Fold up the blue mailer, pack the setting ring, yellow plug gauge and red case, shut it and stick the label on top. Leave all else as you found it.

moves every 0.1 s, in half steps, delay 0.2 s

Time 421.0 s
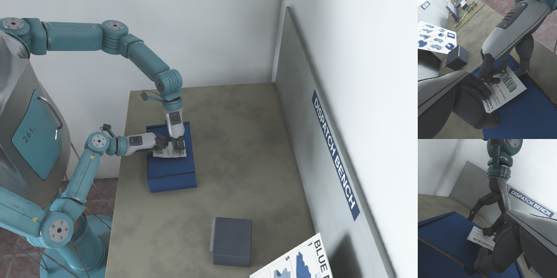C549 R451738443542586528589455506017t517523607i517568608m507544574e389715357 L464737451493597524471475593044t515483624i521424625m504424625e414674514

L499514506i500497501m500498501
Li500496501
Rt500500499 Li500495501m500497501
Lm500496501
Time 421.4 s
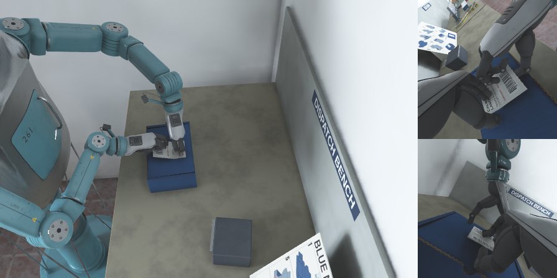C549 R451738443542586528589455506017t517524607i517568608m507544574e389715357 L465738451494597522471477593041t515483624i521427625m504426625e414675513

Li500494501
R498500500 Li500493501m500495501
R494500499t499500500
R492500498 Li500492501
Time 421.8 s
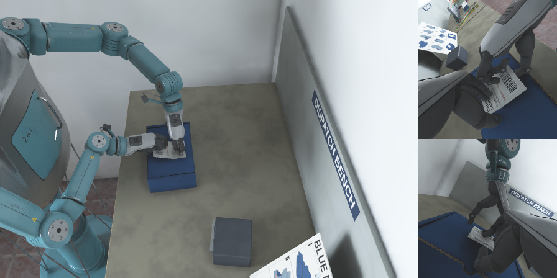C549 R451738443542586528589455506017t517524606i517568608m507544574e389715357 L465738451494597522471477593041t515482624i521427625m504426625e414675513

R490500500
R490498498 Li500492502m500495502
R492498498t500502500 Li500492502
R496500499 Li500491502m500495502
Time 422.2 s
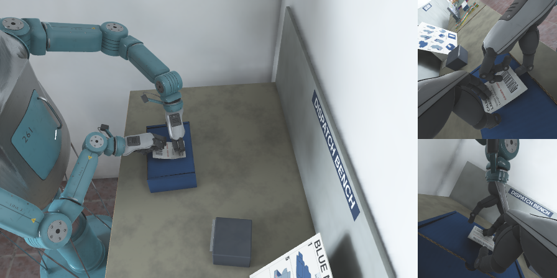C549 R449738442542586528589455506017t517524606i517568608m507544574e388715356 L464738451494597522471477593042t515482624i521426625m504425625e414675513

Rt501502500
L499516504i500490500
hold
Li500489500
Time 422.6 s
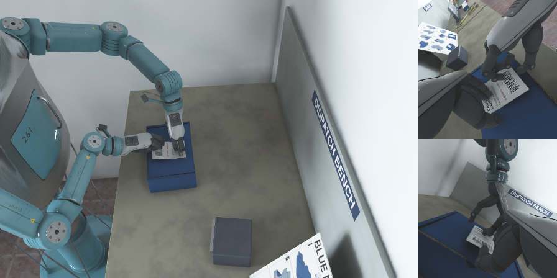C549 R448738442542586528589455506015t517526606i517568608m507544574e388716356 L464738451494597522471477593042t515482624i521426626m504424626e414674514

Lm500495501
hold
hold
Li500489500
hold
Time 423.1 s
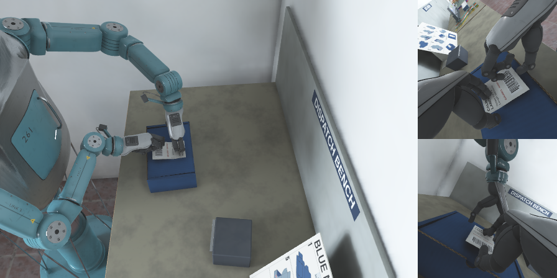C549 R448738442542586528589455506015t517526606i517568608m507544574e388716356 L464738451494597522471477593043t515482624i521425625m504424625e414674514

Li500489501
R502502500
R499494496
R489482485504500501500e502498482
R485470466508500502500 Li500489501
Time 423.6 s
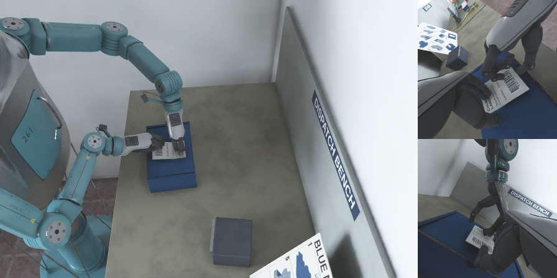C549 R448738442542586528589455506015t517526606i517568608m507544574e388716356 L464738451494597522471477593044t515482624i521424625m504423625e414674514

R490460442510500502500
R496460419514500503500 L500508502
R501464404518500504500e484482396 L500494502
R507470397518500502500e482472389 L484486498e500486510
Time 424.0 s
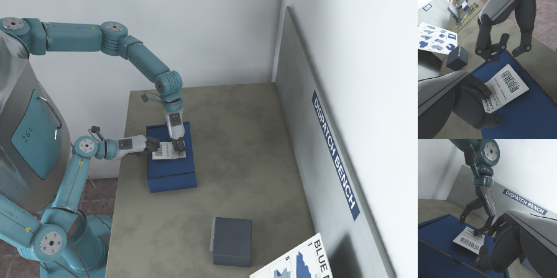C549 R445730433541585533590456503015t517526606i517568608m507544574e387715348 L464738451494597522471477593044t515482624i521424625m504423625e414674514

R508474399518500502500e476462390 L459486493502502500500i500495500m500501500e493486523
R506480411516500502500e473460404 L452498493i500507499m500504499
R506486428512500501500e474462424 L472520498i500509499
R507492450508500502500 L494526499i500508499
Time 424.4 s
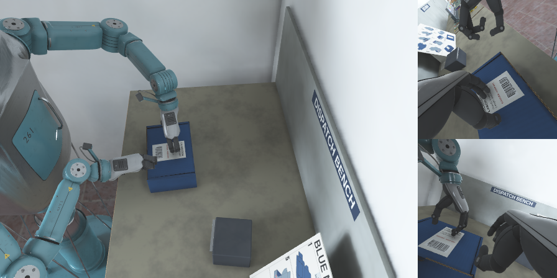C549 R446724412539581544590457498015t517526606i517568608m507544574e383710326 L459735450494597523472476593050t515483624i521414626m504420626e413673516

R505498477 L502518498i500504500
L501504504
L501490506
L487482503
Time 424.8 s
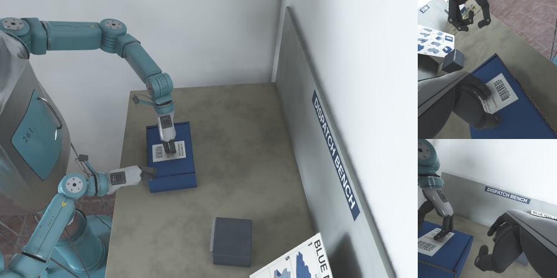C549 R447722404538579548591458496015t517526606i517568608m507544574e379704314 L457738449494597523472477593043t515483624i521425625m504424625e412674517

L466482494
L462500496
L478522497
L494528501
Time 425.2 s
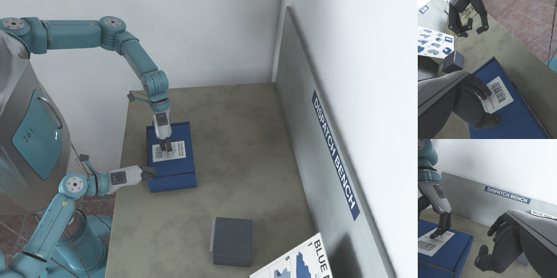C549 R447723404539579548591458496015t517526606i517568608m507544574e379704314 L453735449494597523472476593044t515483624i521424625m504424625e411673519

L500516500
L500502502
L499488504
L490480500i500498500
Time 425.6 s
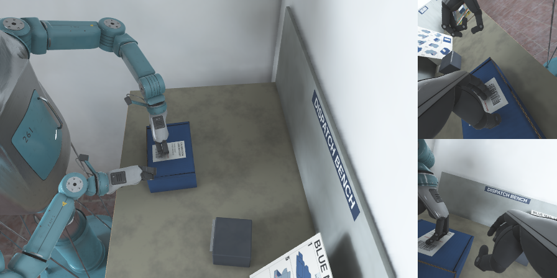C549 R447722404539579548591458496015t517526606i517568608m507544574e379704314 L451738449494597523472476593042t515483624i521426625m504424625e410674520

L470482495
L466500496
L480522498
R500500500 L494528499
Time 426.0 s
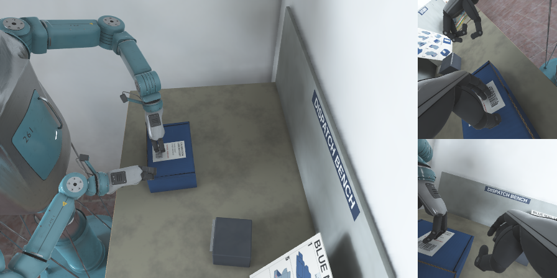C549 R447723404539579548591458496015t517526606i517568608m507544574e379704314 L447735449494597523472476593044t515482624i521424625m504424625e410673521

L500518500
hold
hold
Li500498501
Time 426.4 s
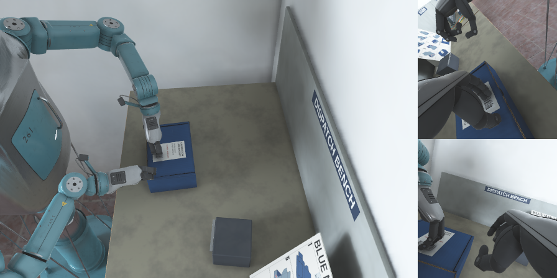C549 R447722404539579548591458496015t517526606i517568608m507544574e379704314 L446738448494597523472476593042t515482624i521425625m504425625e409675521

hold
Lm500498501
R498500498 L499494504i500497501
R495498493 L499470504
R494496488 L497440503
R493496486 L490418508i500500499m500500499e504456517
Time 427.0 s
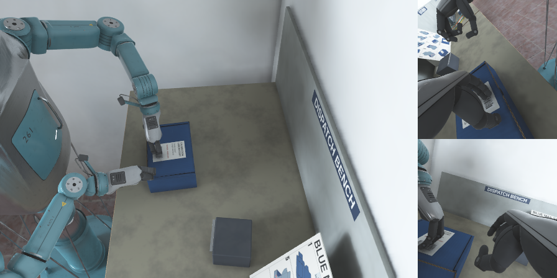C549 R447722404538579548591458496015t517526606i517568608m507544574e378704314 L446737449494597523472476593044t515482624i521423626m504423626e408675522

R493498486 L481426529i500501499
R493498486 L474454560m500501500
R492498488 L470480586
R490496488 L469492593
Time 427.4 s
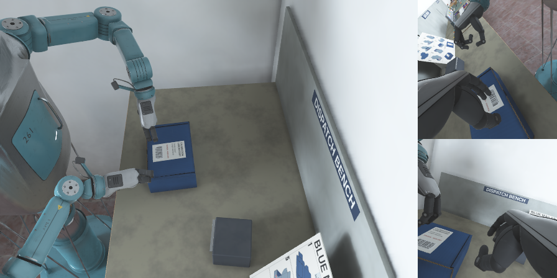C549 R445722401539579548591458496015t517526606i517568608m507544574e377702311 L443723453494597523472476593044t515482624i521424625m504423625e408667526

R493496486 L469498593
R493498486 L469498593
R492498488 L468498595
R492496488 L468498595
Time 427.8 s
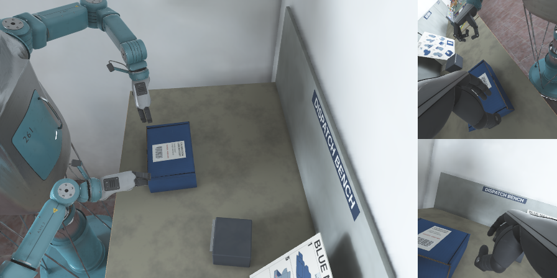C549 R444721398539579548591458496015t517526606i517568608m507544574e375700308 L436721473494597523472476593043t515482624i521424625m504424626e394664540

R494496490 L475498572
L488500536
hold
hold
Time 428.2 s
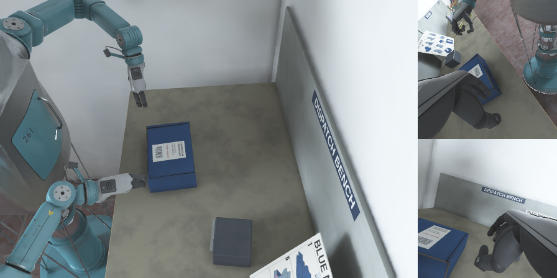C549 R442720396539579548591458496015t517526606i517568608m507544574e373699306 L431720490494597523472476593043t515482624i521424625m504424626e378659549

hold
R500500500
hold
R498500498
hold
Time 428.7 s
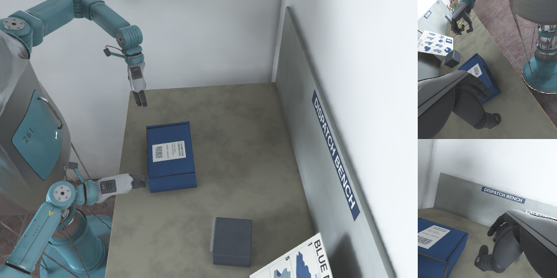C549 R442720396539579548591458496015t517526606i517568608m507544574e373699306 L431720490494597523472476593043t515482624i521424625m504424626e378659550

hold
hold
hold
hold
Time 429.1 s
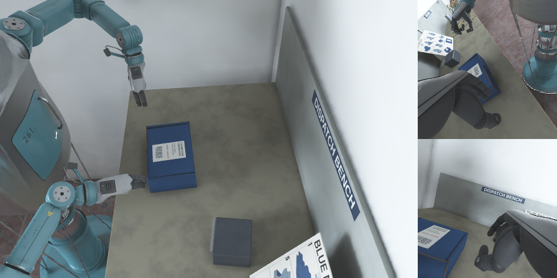C549 R442720395539579548591458496015t517526606i517568608m507544574e373698306 L431720490494597523472476593043t515482624i521424625m504424626e378659550

hold
hold
hold
hold
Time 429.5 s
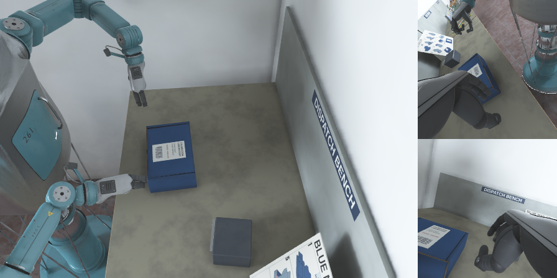C549 R442720395539579548591458496015t517526606i517568608m507544574e373698306 L431720490494597523472476593043t515482624i521424625m504424626e378659550

hold
hold
hold
hold
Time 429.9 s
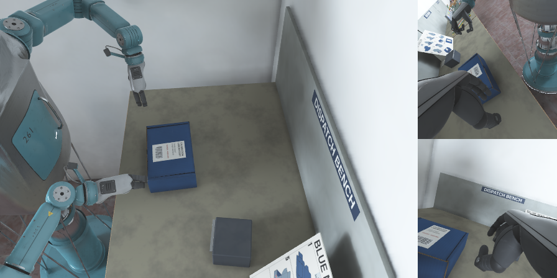C549 R442720395539579548591458496015t517526606i517568608m507544574e373698306 L431720490494597523472476593043t515482624i521424625m504424626e378659550

done
